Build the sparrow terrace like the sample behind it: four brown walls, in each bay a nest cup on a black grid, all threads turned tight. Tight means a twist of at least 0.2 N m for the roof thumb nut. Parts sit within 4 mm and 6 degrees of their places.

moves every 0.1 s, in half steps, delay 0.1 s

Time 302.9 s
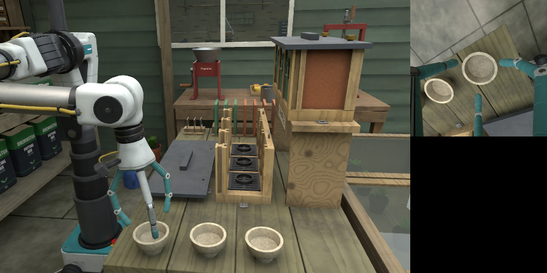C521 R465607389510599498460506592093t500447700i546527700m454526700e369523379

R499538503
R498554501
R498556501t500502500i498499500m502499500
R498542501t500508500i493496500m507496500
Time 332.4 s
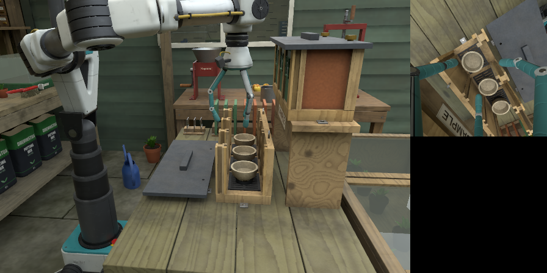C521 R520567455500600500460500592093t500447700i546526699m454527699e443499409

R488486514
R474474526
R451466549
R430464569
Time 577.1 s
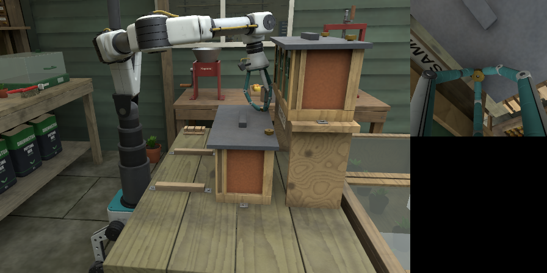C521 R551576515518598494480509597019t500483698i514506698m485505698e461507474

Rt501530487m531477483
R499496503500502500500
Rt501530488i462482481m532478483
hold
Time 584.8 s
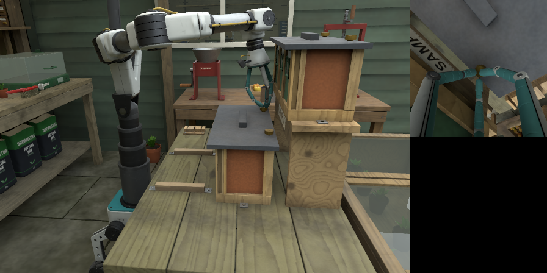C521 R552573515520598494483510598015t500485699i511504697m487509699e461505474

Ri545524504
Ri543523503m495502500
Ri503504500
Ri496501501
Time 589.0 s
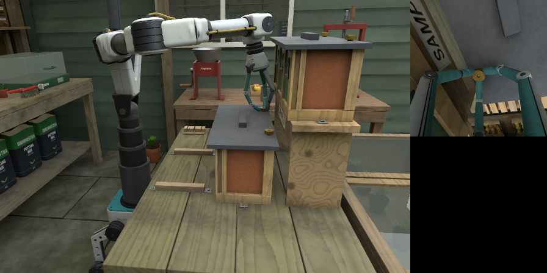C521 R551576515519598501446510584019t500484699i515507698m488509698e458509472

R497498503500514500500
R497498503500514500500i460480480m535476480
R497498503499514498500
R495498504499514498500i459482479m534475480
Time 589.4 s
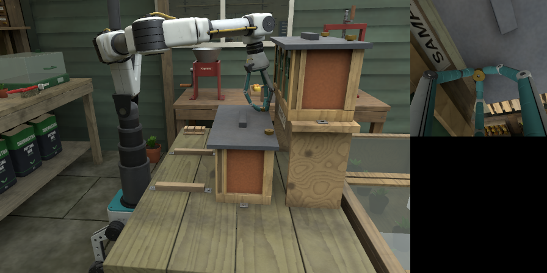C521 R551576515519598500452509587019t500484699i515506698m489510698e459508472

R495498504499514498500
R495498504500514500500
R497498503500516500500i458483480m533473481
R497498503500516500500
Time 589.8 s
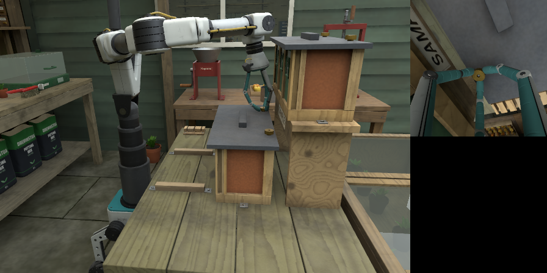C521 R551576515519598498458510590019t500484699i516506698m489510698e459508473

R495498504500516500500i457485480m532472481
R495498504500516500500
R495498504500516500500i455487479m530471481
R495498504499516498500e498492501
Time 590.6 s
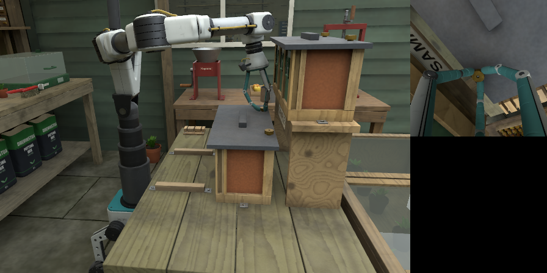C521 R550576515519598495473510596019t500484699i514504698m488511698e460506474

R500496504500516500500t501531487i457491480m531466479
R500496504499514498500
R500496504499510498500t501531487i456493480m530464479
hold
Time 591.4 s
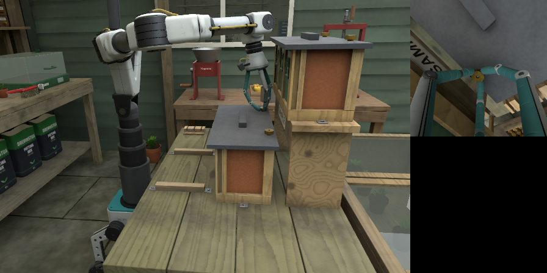C521 R550576515518598494481510598018t500484699i514504698m488511699e461506474

Rt501524491i467491486m527474485
Rt500508497i488499496m508489496
Rt500499500i500501500m499500500
R502496504500502500500t500499500i500501500m499501500
Rt500499500i500501500m498501500
R499498503t500499500i500502500m498501500
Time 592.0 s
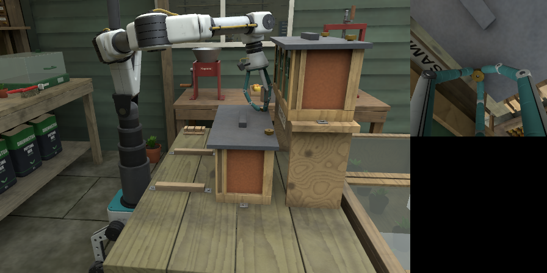C521 R551576515518598494481510598023t500481699i517504698m487512699e461506474

Rt500495500i504505500m494502500
Rt500492500i506509500m492502500
Rt500494500i507511501m493500500
Ri507510502
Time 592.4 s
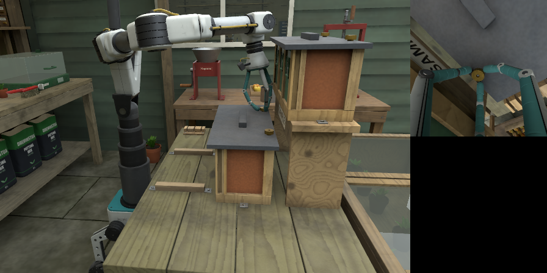C521 R551576515518598494482510598034t500476699i520508698m481514699e461506474

Ri506508502
Ri506507502
Ri506507503
Ri507506503
hold
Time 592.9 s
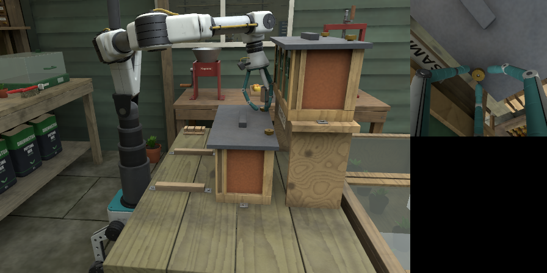C521 R551575515518598494482510598040t500473699i522514698m477514699e461506474

hold
R493480503
R485456504t500496500i511507502m496502500
R457430507500500500500t500491501i516509502m491505501
R429414511503500501500t500486500i511504499m487507500
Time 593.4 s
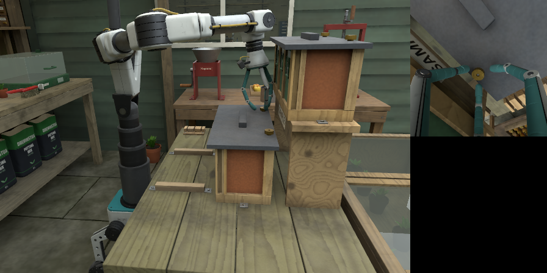C521 R550574515518598494482510598048t500472699i529519701m476514699e461505474

R397416514503500503500t500485500i507502498m487507500
R377426513504500505500
R367440514505500507500t500496500
R367454514505500507500
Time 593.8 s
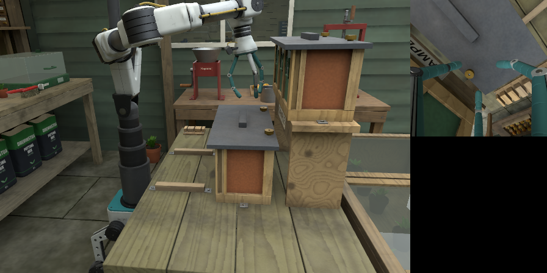C521 R537561517517598495482508598079t500454699i540523699m461522699e453502469

R386474514505500507500e430504463
R413492511
R447502508
hold
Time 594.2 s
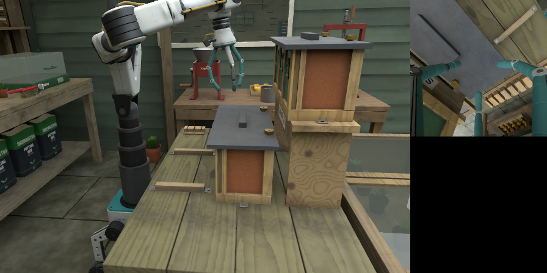C521 R519556518515599498482505598080t500454699i540524699m460523699e442502464

hold
hold
hold
hold
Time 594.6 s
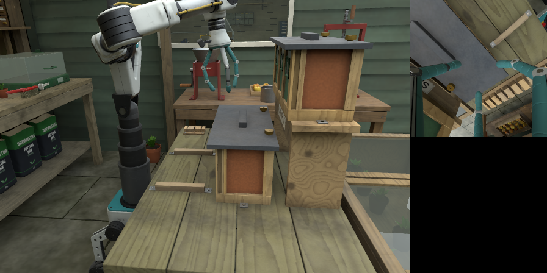C521 R515557519514599498481505598080t500454699i540524699m460523699e440502463

hold
hold
hold
hold
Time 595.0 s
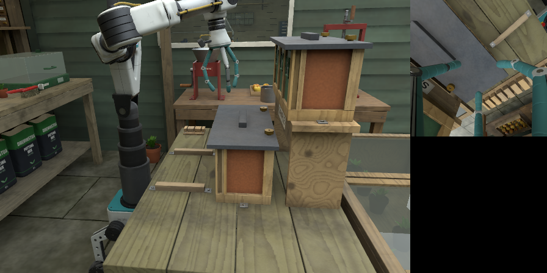C521 R515557519514599498481505598080t500454699i540524699m460523699e440502463

hold
hold
hold
hold
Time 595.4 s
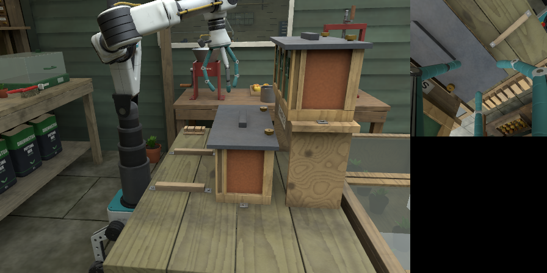C521 R515557519514599498481505598080t500454699i540524699m460523699e440502463

done
